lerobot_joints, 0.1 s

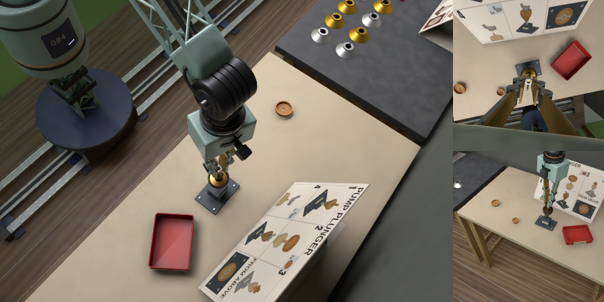R joints 6 47 76 0 57 -165, 949 -98 1037, -1 0 -100, -36 -93 1, 18. Torso joints 163. Camera 1167 -403 1896, -24 37 -90, 78 62 5
{"j1.pos": 6.0, "j2.pos": 47.3, "j3.pos": 76.2, "j4.pos": -0.3, "j5.pos": 56.7, "j6.pos": -164.6, "grip.pos": 10, "t1.pos": 162.9}

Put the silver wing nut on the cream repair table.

{"j1.pos": 5.2, "j2.pos": 45.2, "j3.pos": 81.9, "j4.pos": -0.3, "j5.pos": 53.2, "j6.pos": -164.7, "grip.pos": 0, "t1.pos": 163.0}
